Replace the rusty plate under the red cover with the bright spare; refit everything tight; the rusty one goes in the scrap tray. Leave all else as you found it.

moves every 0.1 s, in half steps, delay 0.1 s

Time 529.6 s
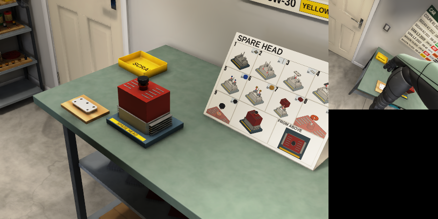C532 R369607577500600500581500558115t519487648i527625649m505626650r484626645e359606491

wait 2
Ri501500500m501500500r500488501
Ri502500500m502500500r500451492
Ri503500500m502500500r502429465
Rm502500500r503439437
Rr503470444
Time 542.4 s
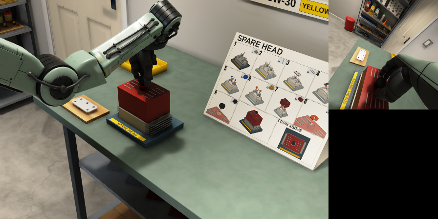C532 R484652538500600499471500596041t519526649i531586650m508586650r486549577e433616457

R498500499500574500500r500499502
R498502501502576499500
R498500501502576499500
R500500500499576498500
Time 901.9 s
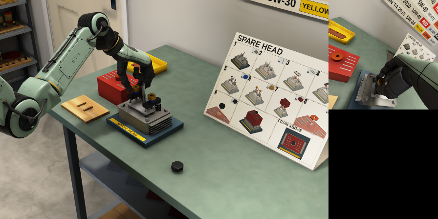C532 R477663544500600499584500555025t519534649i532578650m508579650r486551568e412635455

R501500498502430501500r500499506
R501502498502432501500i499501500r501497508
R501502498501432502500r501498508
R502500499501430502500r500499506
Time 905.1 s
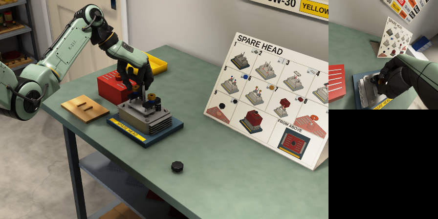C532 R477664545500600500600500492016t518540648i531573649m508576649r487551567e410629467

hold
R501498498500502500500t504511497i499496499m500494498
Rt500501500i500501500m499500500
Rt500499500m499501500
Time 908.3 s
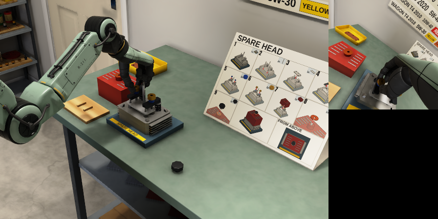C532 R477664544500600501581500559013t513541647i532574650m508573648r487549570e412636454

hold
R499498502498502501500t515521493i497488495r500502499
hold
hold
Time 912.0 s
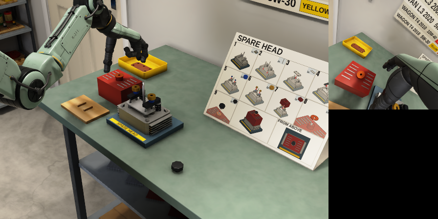C532 R466656571500600499578500562115t519487647i531625649m508626650r487548580e412623474

R483522538502494499500
R484524535
R484524535502496499500
R485526531502494499500
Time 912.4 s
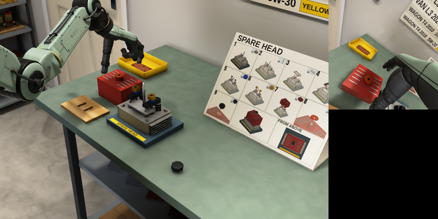C532 R462661579500600499576500565115t519487647i531625649m508626650r487548580e411620478

R490524525
R493524520500496500500
R493524514
R494520510502498501500
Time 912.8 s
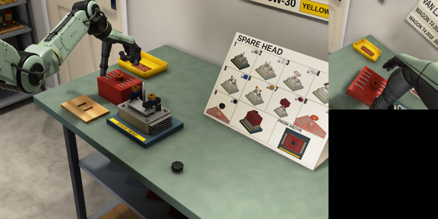C532 R460667585500600499573501568115t519487647i531625649m508626650r487548580e410617481

R497516505
R501512502500498500500
hold
hold
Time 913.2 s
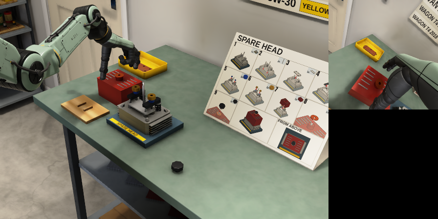C532 R460670586500600499573501569115t519487647i531625649m508626650r487548580e411617481

hold
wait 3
R500502500
hold
hold
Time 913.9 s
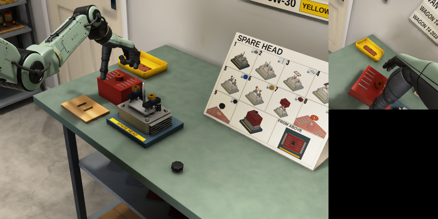C532 R460670586500600500573500569115t519487647i531625649m508626650r487548580e411617481

hold
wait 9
R500520500
R500540500t500506501i500496501m500498500
R499546498t500510501i500493501m500494500
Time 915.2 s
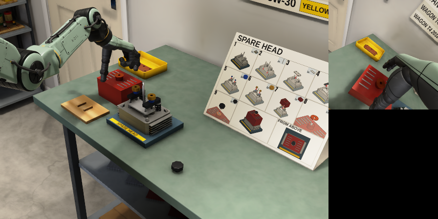C532 R460675586500600499573501569115t519488648i531624649m508626650r487548580e411617481

R500542500i500490500m500491500
R500532500t500506500i500490500m500489500
R500518500502500499500t500505500i500497499m500494500
Rt500501500i500501500m500495500
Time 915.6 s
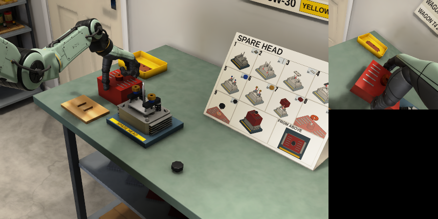C532 R460681586500600500573500569098t519497648i531614650m508615650r487548580e411617482

R499504498t500507501i500497500m500498500
Rt500516501i499490501m500493500r500501497
Rt501527501i499486501m500488500r500500496
Rt501528501i499486502m500487500
Rt501528500i499485501m500486500r500500497
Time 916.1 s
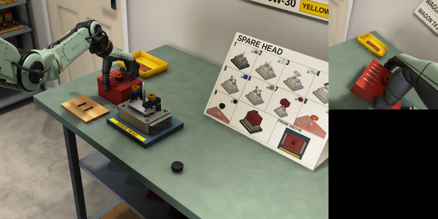C532 R460682586500600500573500569094t519500649i531613650m508614650r487549577e411617481

R500498500t501526500r500500497
R500484500t501528500i499484501r500500497
R500462500m499486499r500500497
R502428499r500501497
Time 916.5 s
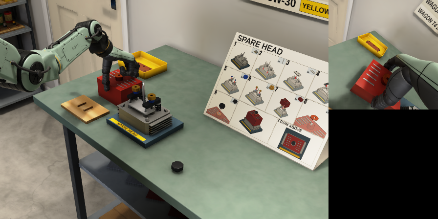C532 R459680586500600500573500569094t520500649i531613650m509613650r487548573e410618481

R504402493
R509394485t501529500r500501497
R511398479
R517404469
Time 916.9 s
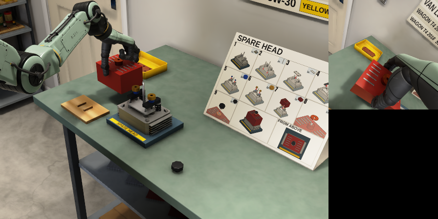C532 R461660583500600501573500569094t520500649i530613650m508613650r487550570e411618480

R524410457r500501498
R530420442
R534430433
R542446423
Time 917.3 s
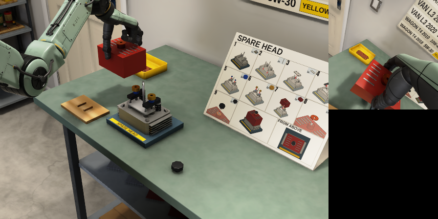C532 R466642573500600501573499569094t520500649i530613650m508613650r487551567e415620476

R544460416
R545472412
R545478412
R545488412
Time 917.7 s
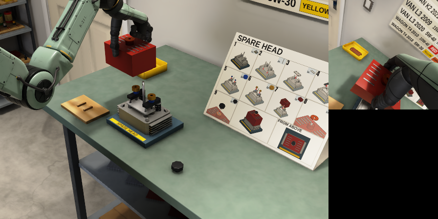C532 R475635555500600501572499569094t520500649i530613650m508613650r487551567e419625467

R543498419
R531512438t500529500i500485501m500486499r500501500
R520526460
R509542481
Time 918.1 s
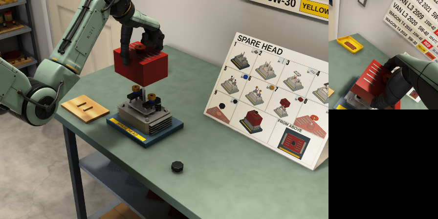C532 R483636539500600501572500569094t519500649i531613650m508613650r487551567e421630459

R503554495
R500562500
R500564500
R499550498
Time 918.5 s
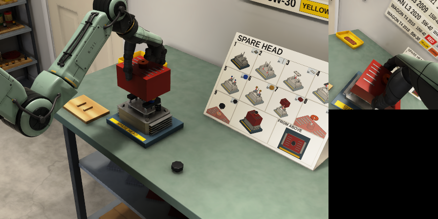C532 R484650538500600500572500569094t519500649i531613650m508613650r487552567e418634454

R498530499
R498512501
hold
hold
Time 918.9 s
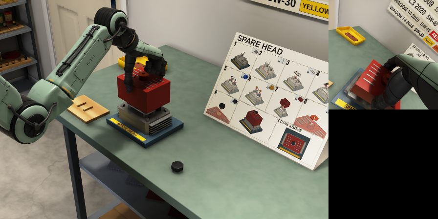C532 R484656538500600500573500569094t519500649i531613650m508613650r487552567e417635452

hold
R499498498499502498500
R499500498
R498504499
R498506499
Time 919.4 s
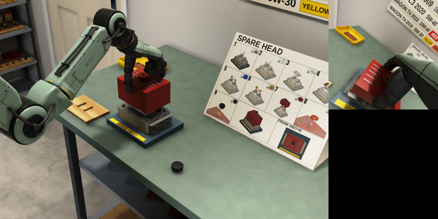C532 R484657538501600500573500568094t519500649i531613650m508613650r487552567e416635452

R500508500
R500508500
hold
hold
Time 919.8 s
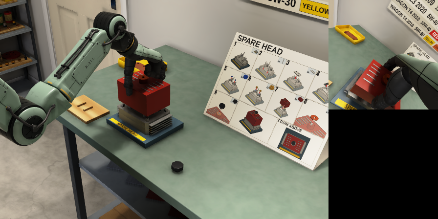C532 R484659538500600500573500568094t519500649i531613650m508613650r487552567e416636452

hold
hold
R499512498t502529500i499485501
R499528498
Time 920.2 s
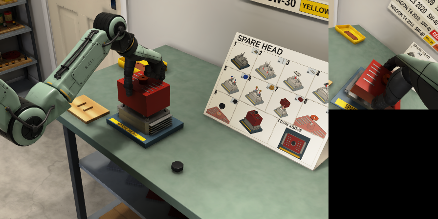C532 R484660538501600500573500568094t519500649i531613650m508613650r487552567e415636451

R499526498
R500512500
R500502500
hold
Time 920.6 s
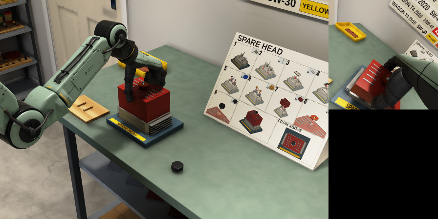C532 R484665538500600500573500568094t519500649i531613650m508613650r487552567e414636450

hold
R500500500t501514501i499492501m500493500
Rt500501500i500500501m500499500
Rt500499500i500501500m500501500
hold
Rt500500501i500501500m500501500
Rt500500501i500501500m500501500
Rt500496500i500505500m500505500r500500501
Rt500492499i500507500m500508500r500498506
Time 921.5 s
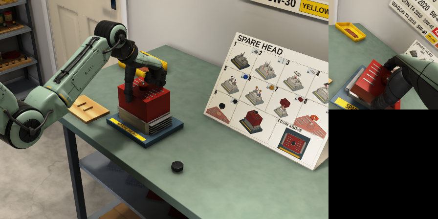C532 R484665538501600500573500568100t519496649i531616650m508616650r487552567e414636450

Rt500489498i500509499m500510500r500497508
Rt500493499r500497508
Rm500503500r500499506
Rr500500504
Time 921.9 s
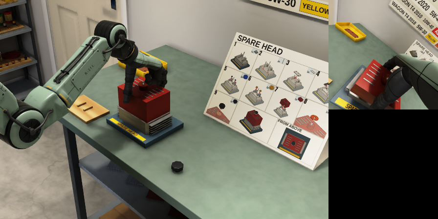C532 R484665538501600500573500568115t519487647i531625649m509626650r487548576e414636450

R500488500r500500503
R500466500
R500446500
R499438498
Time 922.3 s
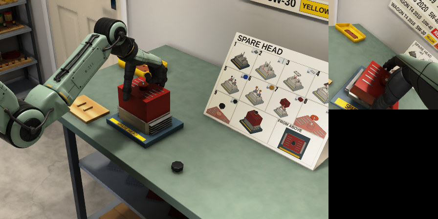C532 R484660538501600500573499568115t519486647i531625649m509626650r487548579e416635452

R501444496t500509502i500494501m500496500
R505460488500496500500t500513502i500490501m500493500
R512478474498490501500t500515502i500488501m500490500
R520492458498486501500t500512500i500489500m500489500
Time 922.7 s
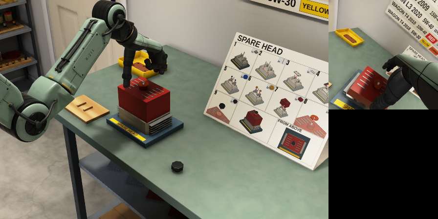C532 R485649536501600500571499570104t519496649i531617650m509621650r487548579e418634453

R526502441501484502500t500510500i500490500m500489500
R530510432501482502500t500509500i500490500m500489500
R532516432500482500500t500510500i500490500m500489500
R532520432500482500500t500510500i500489500m500489500
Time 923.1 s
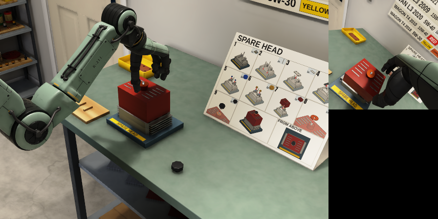C532 R490650522501600500562500579077t519509649i531604650m508607650r487548579e421636444

R532524432500482500500t500509500i500489500m500489500
R532524432500482500500t500508500i500495500m500489500
R530526432498482501500t500501500i500495500m500495500
R528528435499482502500t500502500i500496500m500495500
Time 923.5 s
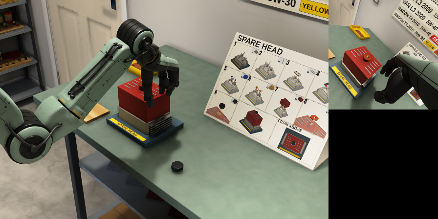C532 R497655507501600500550499587054t519520649i531593650m508593650r487548579e423638436

R529532437501482502500t500498500i500499500m500499500
R529536439500482500500t500506499i500497499m500496499r500500499
R528542441498482501500t500501500i500499500m500499500r500500501
R525546444498480501500t500503500i500498500m500499500r500500501
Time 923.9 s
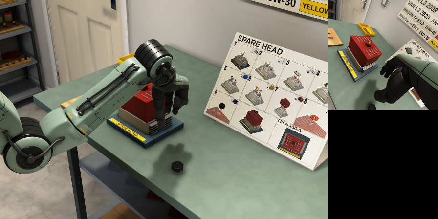C532 R504663493500600500537500593049t519521649i531590650m508590649r487548579e425639430

R522552449500480500500i500501500r500500501
R520558458500482500500
R515558469500484500500
R509554479500486500500
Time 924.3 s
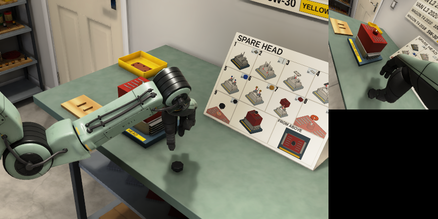C532 R508675483500600500523500597048t519522649i531590650m508590650r487548580e427638426

R505546488499490498500i500499500
R503536495499492498500
R499524498498494501500
hold
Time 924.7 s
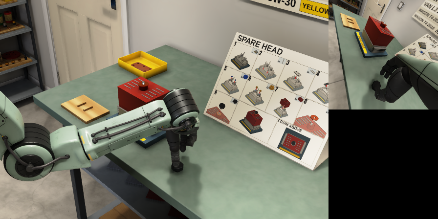C532 R509685480500600500515500599048t520523649i531589650m508590650r487548580e428638425

hold
hold
R499514498
R499528498t500502500i500499500m500498500
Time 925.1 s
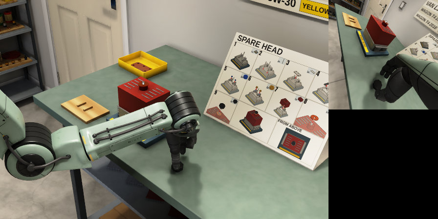C532 R509685480500600500514500599048t520523649i531589650m508590650r487548580e429638425

R498530501t500506500i500495500m500495500
R500524500t500509500i500492500m500492500
R500518500t500511500i500489500m500490500
R500512500t500503499i500499500m500499500r500500499
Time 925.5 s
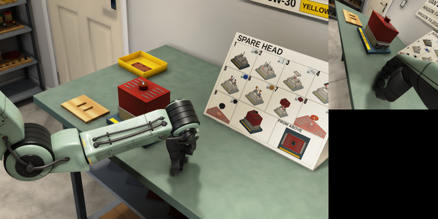C532 R509691480500600500514500599035t520529649i531583650m508584650r487548580e428638425

Rt501511497i499495499m500495498r500500497
R500502500t502519495i499492498m499492497r500500496
Rt502524493i499488497m499488496
Rr500500496
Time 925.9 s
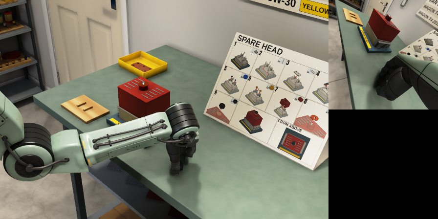C532 R509693480500600500514500599027t520534648i531580650m508581649r487548577e428638425

Rt502523493i498488497m500488496
Rr500500497
R500498500r500501497
R500484500r500501497
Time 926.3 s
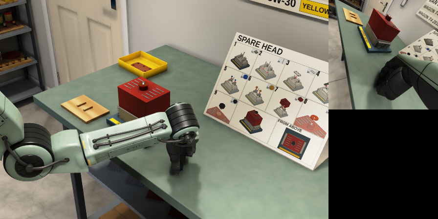C532 R509692480500600500514500599026t520535648i531580650m508580649r487548573e428638425

R498466501502496499500
R497444505502488499500r500501497
R496426509500480500500
R492414523498474501500
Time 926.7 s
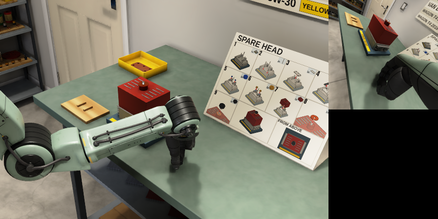C532 R509683481501600501508499600026t520535648i531580650m508580649r487550570e430637426

R484412535499472502500r500501498
R478416549501472502500
R474424560501472502500
R469434570501472502500
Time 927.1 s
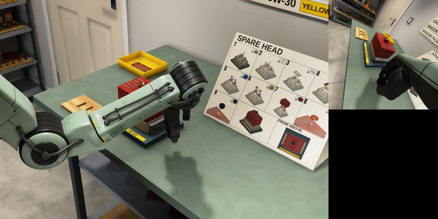C532 R505664489501600500487500599026t520535648i531580650m508580649r487551567e438631433

R466444575500472500500
R465452581500472500500
R464460584501472502500
R460464585501472502500
